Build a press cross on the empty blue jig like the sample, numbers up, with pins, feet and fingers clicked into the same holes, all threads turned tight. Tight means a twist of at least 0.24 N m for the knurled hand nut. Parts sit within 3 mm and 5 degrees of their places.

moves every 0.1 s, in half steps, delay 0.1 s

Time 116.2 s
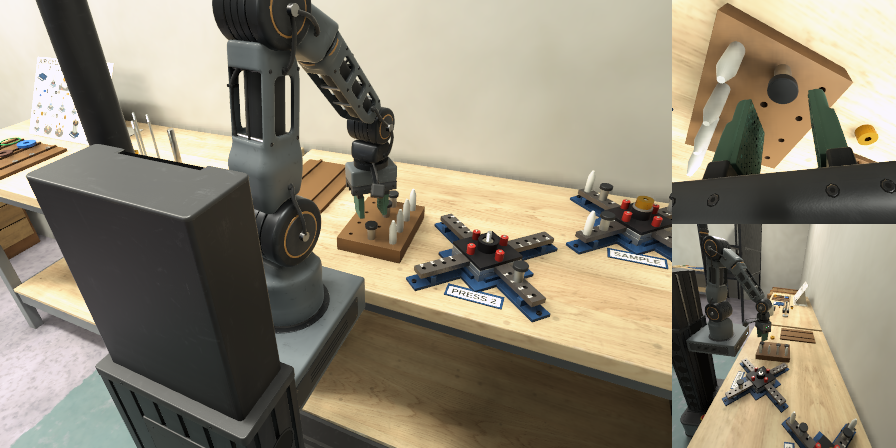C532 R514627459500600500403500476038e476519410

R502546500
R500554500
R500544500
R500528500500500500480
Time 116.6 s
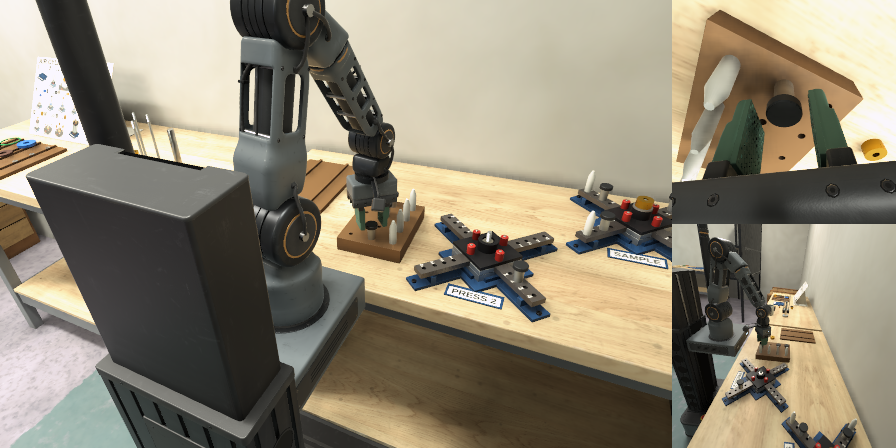C532 R514636459500600500403500476038e481520416

R500514498
R502506500
R500502500
hold
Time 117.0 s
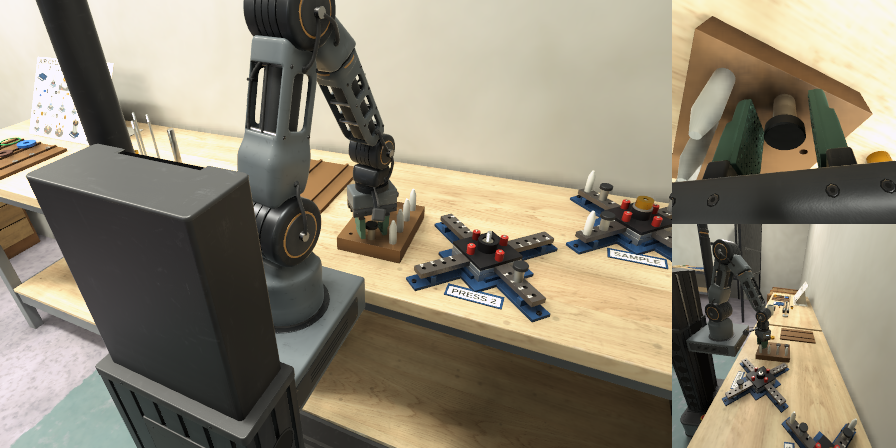C532 R514640459500600500403500476038e484521420

R500500500
hold
hold
hold
R500486500
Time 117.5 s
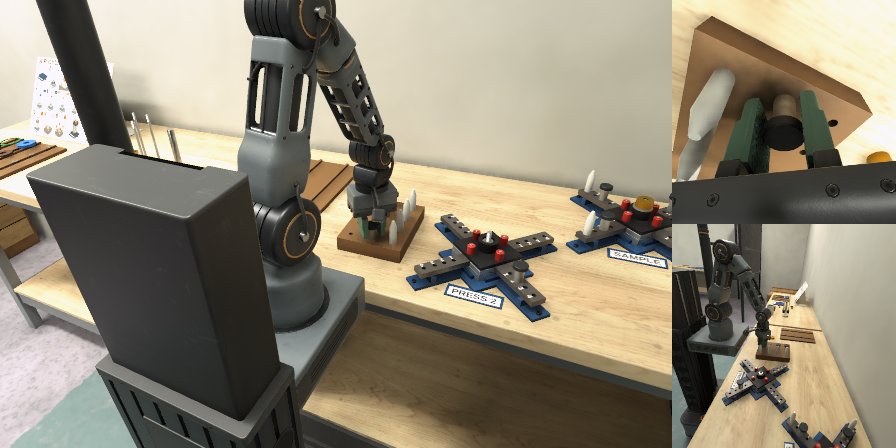C532 R514640459500600500403500476027e484521420

R500468500
R500442500
R506424498
R540422496
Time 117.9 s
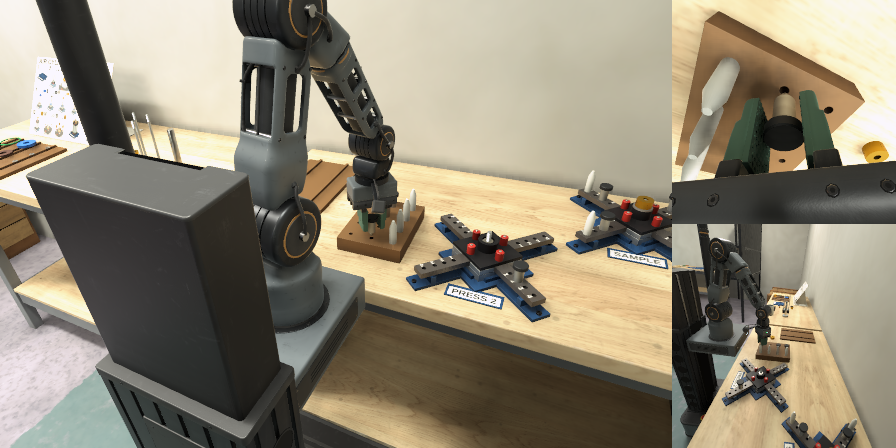C532 R514634459500600500403500476027e479520414

R579438493
R609468490500500502500
R623494487
R631506486
